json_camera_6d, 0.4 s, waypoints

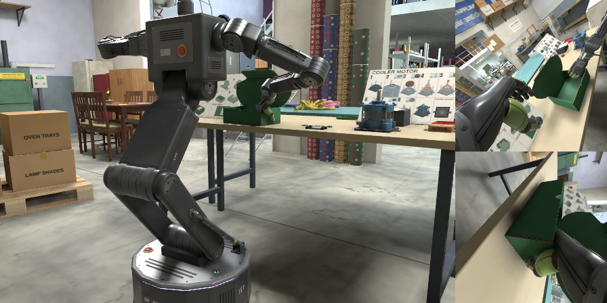R 214 -157 1743, 54 64 55, -67 -8 74, 3, tips 11 37 123, 17 55 123, 4 56 123, -12 56 121, -27 56 109. L -156 -475 1846, 36 91 21, -92 38 -6, 50, tips 15 -14 124, 21 -79 126, 4 -79 125, -13 -79 122, -27 -82 109. Base. Camera 968, -1 -98 -18
{"right": {"position": [0.214, -0.157, 1.743], "rotation": [-0.518, 0.766, -0.381, -0.665, -0.081, 0.742], "gripper": 0.003, "thumb": [0.011, 0.037, 0.123], "index": [0.017, 0.055, 0.123], "middle": [0.004, 0.056, 0.123], "ring": [-0.012, 0.056, 0.121], "little": [-0.027, 0.056, 0.109]}, "left": {"position": [-0.156, -0.475, 1.846], "rotation": [0.134, 0.175, -0.975, -0.923, 0.381, -0.059], "gripper": 0.050, "thumb": [0.015, -0.014, 0.124], "index": [0.021, -0.079, 0.126], "middle": [0.004, -0.079, 0.125], "ring": [-0.013, -0.079, 0.122], "little": [-0.027, -0.082, 0.109]}, "base": [0.000, 0.000, 0.000]}

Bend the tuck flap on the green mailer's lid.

{"right": {"position": [0.215, -0.155, 1.744], "rotation": [-0.511, 0.774, -0.375, -0.665, -0.079, 0.743], "gripper": 0.000, "thumb": [0.020, 0.075, 0.102], "index": [0.020, 0.037, 0.115], "middle": [0.005, 0.049, 0.120], "ring": [-0.012, 0.052, 0.119], "little": [-0.027, 0.056, 0.109]}, "left": {"position": [-0.154, -0.475, 1.847], "rotation": [0.134, 0.176, -0.975, -0.923, 0.380, -0.058], "gripper": 0.050, "thumb": [0.015, -0.014, 0.125], "index": [0.021, -0.079, 0.126], "middle": [0.004, -0.079, 0.125], "ring": [-0.013, -0.080, 0.122], "little": [-0.027, -0.082, 0.109]}, "base": [0.000, 0.000, 0.000]}
